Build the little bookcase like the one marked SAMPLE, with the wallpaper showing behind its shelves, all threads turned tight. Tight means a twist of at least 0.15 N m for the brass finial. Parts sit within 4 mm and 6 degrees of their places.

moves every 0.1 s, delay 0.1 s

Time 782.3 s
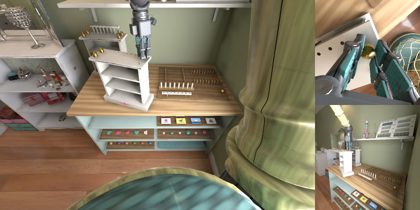C546 R483568406500600500541500409021e519455305

R499504499500538500500
R500504499500521500500e483505496
R501504499499509500500
hold
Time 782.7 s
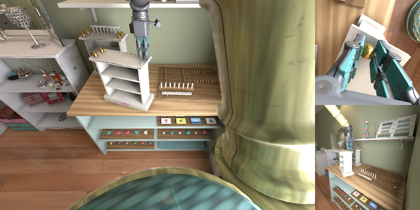C546 R483568406500600501488501401021e505457300

hold
R499504499500494499512
R499504499500484500500
R499504499499468500500
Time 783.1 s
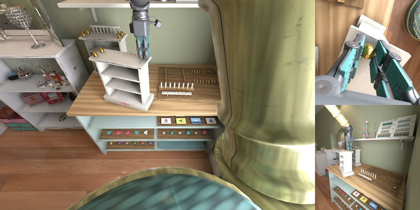C546 R483568406501600500487501401022e505457300

R501500500499453500500
R501498500500446500500e550494520
R500498500500445501500
R499499500499446501500
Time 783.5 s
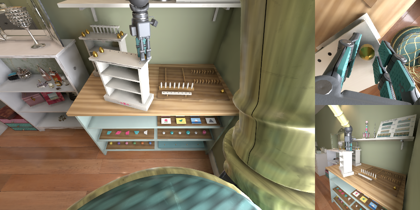C546 R483569406501600500548500412033e521455306

R499500500499446500500
R499500500500445500500e547507524
R500499500500445500500
R501499500499446500500
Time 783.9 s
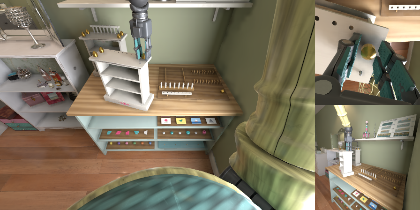C546 R483569406501600500594499466033e541457316

R499500500499445500500e544517526
R499501499500445501500
R500500500500445501500
R500499500499446500500
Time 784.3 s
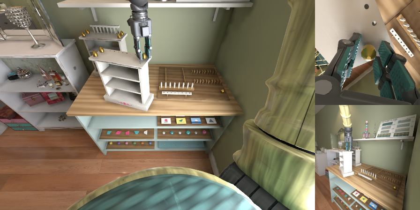C546 R483569406501600500583499555033e560463326

R499500500499446500500e532524526
R499500500500445500500
R501500500500445500500
R500500499500446500500e525526523
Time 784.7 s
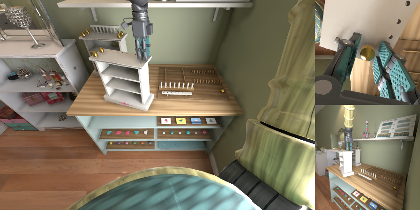C546 R483569406501600500515500599033e574473337

R499500499500445500500
R500500500499445500500
R500500500499445500500e517526519
R499500499500446500500
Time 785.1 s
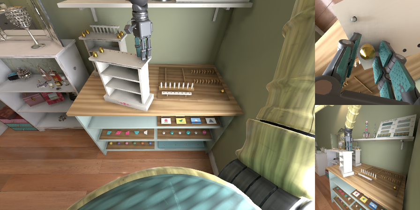C546 R483569406501600500438500578033e583484346

R500500500500449500484
R500500500500469500500
R499500499500495500500
R499500499500523500500e496493496
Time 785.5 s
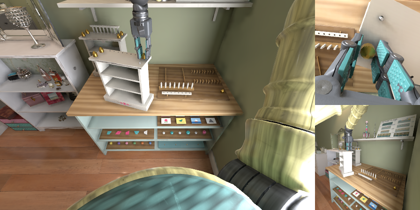C546 R483569406500600500402500522021e588492351

R499500499500545500500
R499500499500554500495
R499500499500556500500e484477483
R499501499500555500500
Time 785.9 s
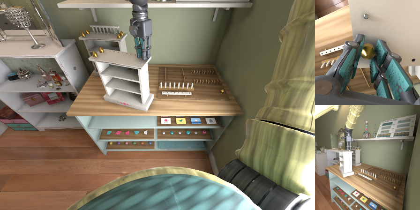C546 R483569406500600500428500570021e585486347

R500501499500555500500
R500501499500555500500e477475479
R499501499500556499500
R500501499500555499500e471476478
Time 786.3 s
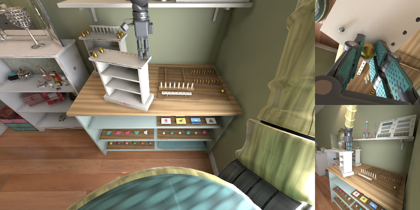C546 R483569406500600500503500600021e576475339

R500501499500555499500
R500501499500556500500
R499502499500556499500e463479475
R499502499500555499500
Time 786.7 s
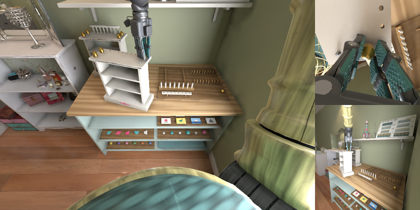C546 R483569406500600500576500564021e563465329

R500502499500555499500
R500502499500555499500e456486474
R499502499500555499500
R499502499500555499500
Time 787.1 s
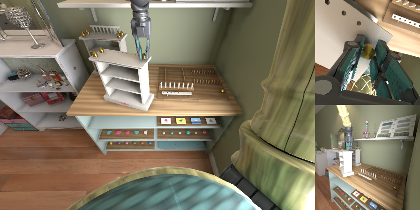C546 R483569406500600500599500487021e546458318

R500503499500556499500e451494477
R500503499500555499500
R500503499500555499500
R500503499500556499500e449505480
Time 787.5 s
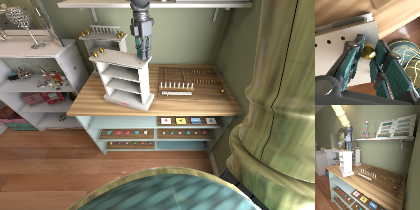C546 R483569406500600500557500418021e525455308

R499503499500556499500
R500503499500555499500
R500503499500554499500e454512486
R499503499500551499500e472509493
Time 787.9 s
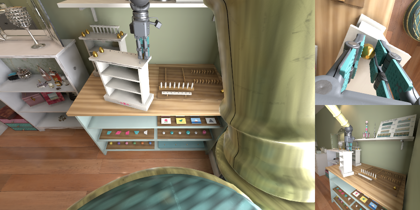C546 R483568406500600500477500403021e504458299

R500503499500548499500e488504498
R500503499500538499500e497502500
R500503499500524499500e503500502
R500503499500512499500
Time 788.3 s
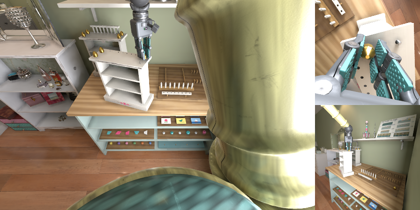C546 R483568406500600500420500440021e497460297

hold
R500503499499500500500
hold
R499503499500499500512
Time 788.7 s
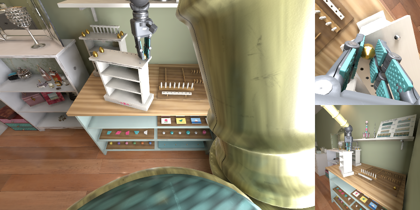C546 R483568406500600500413501450021e498460297

R499503499500495500500e506498503
R500502499499489500500e512496506
R501500500499475500500
R500500500500457500500
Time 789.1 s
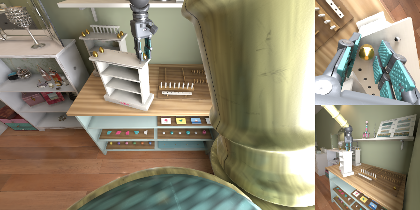C546 R483569406500600500416500446033e500459298

R499499500500448500500e547491517
R500499499499446500500
R500499500499445500500
R499499500500445501500e550499522
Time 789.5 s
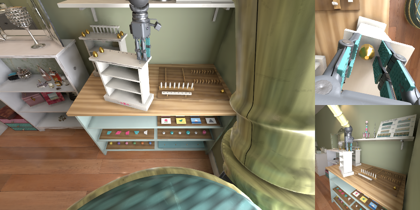C546 R483569406501600500475500403033e518455305

R499499500500445501500
R500500500500445501500e549505524
R500500500499446500500
R500500499499446500500e546512525
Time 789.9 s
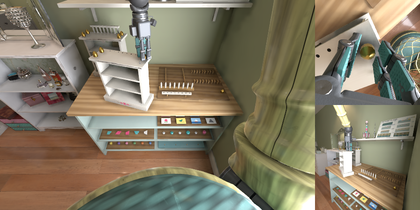C546 R483569406500600500555500417033e539456314

R499500499500446500500
R500500500500445500500e542517526
R500499500499445500500
R500499500499445500500
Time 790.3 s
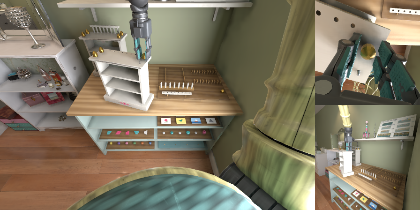C546 R483569406501600500599499484033e557462325

R500500500500446500500e534523525
R499500499500446500500
R500500500499446500500
R500500500499445500500e527526523
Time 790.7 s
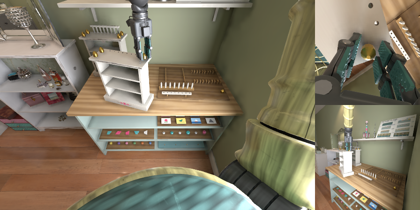C546 R483569406501600500578499562033e572472336

R499500500499445500500
R500500500500446500500
R499499500500445500500e520526519
R499499499499445500500
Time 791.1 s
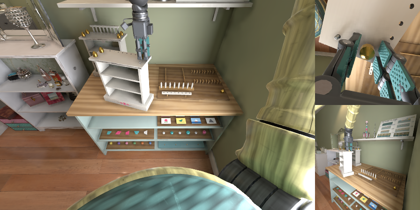C546 R483569406501600500507500600033e582482344

R500501500499445500500
R500501500500445500500e513523515
R499499499500445500500
R500499499500446500484e510522514
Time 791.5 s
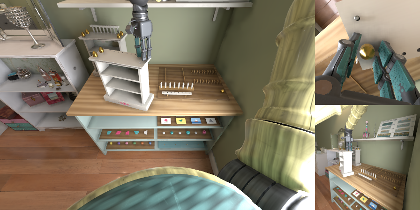C546 R483569406501600500431500572033e589493352

R500500500500461500500
hold
R499500499500512500500
R499500499500537500500
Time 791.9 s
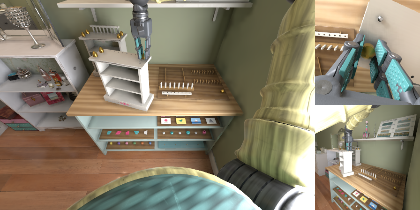C546 R483569406500600500403500525021e592499356

R499500499500551500495e491482489
R499501499500556500500
R499501499500555500500
R499501499500556500500e487477484
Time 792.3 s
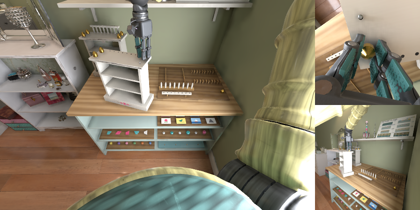C546 R483569406501600500440500580021e588492351

R499501499500556500500
R500501499500555500500
R500501499500555500500e481476481
R500501499500556499500
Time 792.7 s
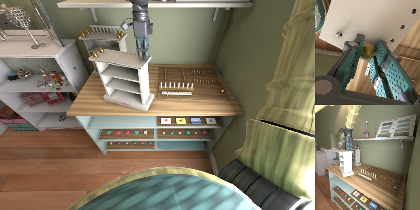C546 R483569406500600500519500598021e582481344

R500501499500556499500e474475479
R499501499500555499500
R500502499500555499500
R500502499500555499500e466477476
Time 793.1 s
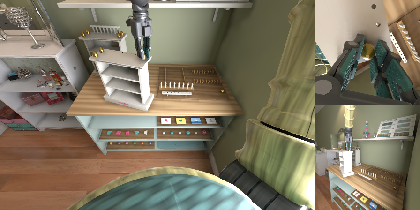C546 R483569406500600500586500551021e571471335

R500502499500555499500
R500502499500555499500e460480475
R500502499500556499500
R500502499500556499500e455485474
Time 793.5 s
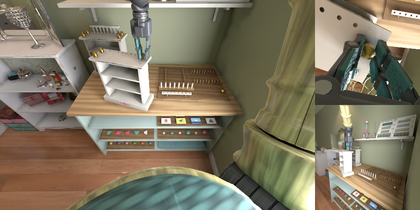C546 R483569406500600500596500471021e556461324

R500503499500555498500
R500503499500555499500e451491476
R500503499500555499500
R500503499500555499500e450497478
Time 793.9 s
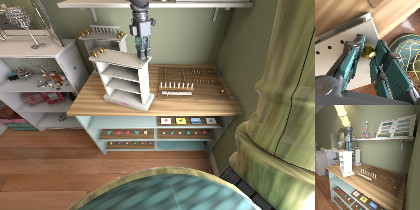C546 R483569406500600500543500410021e537456313

R500503499500556499500
R501503499500556499500e449504480
R501503499500555499500
R501504499500555499500
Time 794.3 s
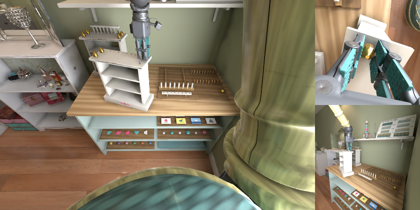C546 R483569406500600500461500408021e517455304

R500504499500544499500e458510487
R500503499500528499500e474508493
R501503499499513499500
R501503499499504499500
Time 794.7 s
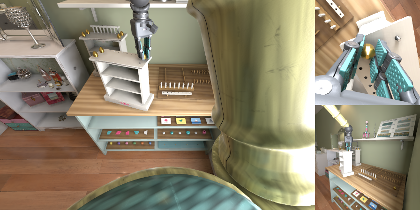C546 R483569406500600501414500449021e500459298

hold
hold
R500503499500493499512
R500503499500483499500
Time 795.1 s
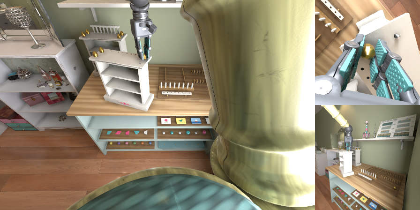C546 R483568406500600500412500453021e499459298

R500503499499467500500
R500500499499452500500e544490516
R501499500500445500500
R500499500500445501500
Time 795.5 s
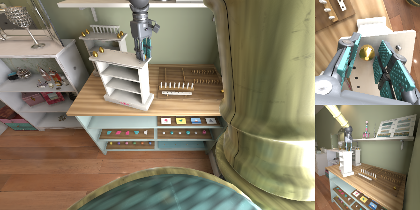C546 R483569406501600500434500425033e510457302

R499500499499445501500e550497522
R499500499499445500500
R500499500500445500500e549504524
R500499500500445500500
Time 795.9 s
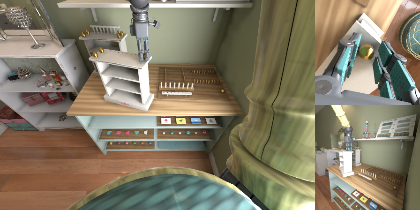C546 R483570405501600500522500403033e531455311

R500499500499445501500
R499500500499445500500e545514526
R499500500500445500500
R500500500500445500500
